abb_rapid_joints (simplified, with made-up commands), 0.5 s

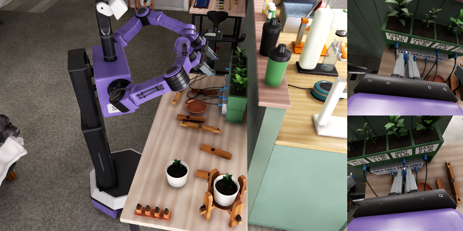R joints 123 25 74 106 36 112 66, 562 -95 213, 65 -32 -68, -43 -90 1, 11. L joints 117 34 75 96 66 59 28, 642 50 213, 65 -32 -69, -44 -90 1, 11. Torso joints 692. Base. Camera 46 -1292 1086, 19 71 -68, 97 -26 -1
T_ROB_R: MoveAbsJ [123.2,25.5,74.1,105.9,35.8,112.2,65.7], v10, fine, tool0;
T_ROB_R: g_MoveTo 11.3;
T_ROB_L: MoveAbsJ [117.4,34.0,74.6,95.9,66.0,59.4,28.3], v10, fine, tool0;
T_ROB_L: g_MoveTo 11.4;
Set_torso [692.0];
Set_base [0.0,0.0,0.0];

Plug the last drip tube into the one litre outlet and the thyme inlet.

T_ROB_R: MoveAbsJ [123.4,26.0,74.2,106.6,35.7,112.2,65.9], v20, fine, tool0;
T_ROB_R: g_MoveTo 0.0;
T_ROB_L: MoveAbsJ [117.6,33.8,74.5,96.1,65.6,59.6,28.8], v20, fine, tool0;
T_ROB_L: g_MoveTo 0.0;
Set_base [-0.5,0.0,0.0];
